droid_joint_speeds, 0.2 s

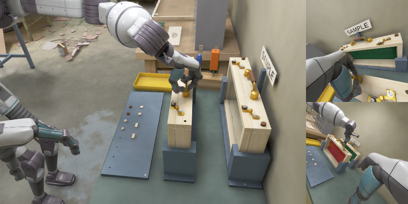R joints 74 99 -54 111 118 -34 -29, 620 -517 347, 25 15 -96, 84 46 29, 119, tips 21 -14 152, 30 130 154, 6 130 155. L joints 108 0 -82 54 44 -94 92, 930 -111 271, 0 -2 -100, -77 -64 1, 3, tips 24 -41 133, 26 -75 136, 9 -54 92. Torso joints 473. Base. Camera 952 -829 783, -16 77 -62, 99 15 -6

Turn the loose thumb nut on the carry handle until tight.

[0.00, -0.02, 0.01, -0.01, -0.03, -0.01, 0.03, 0.00, 0.000, 0.000, 0.000, 0.000, 0.000, 0.000, 0.000, 0.000, 0.000, -0.05, 0.19, -0.02, 0.28, -0.04, 0.34, -0.44, 0.98, 0.000, 0.000, 0.000, 0.000, 0.000, 0.000, 0.000, 0.000, 0.000, 0.000, 0.000, 0.000, 0.00]
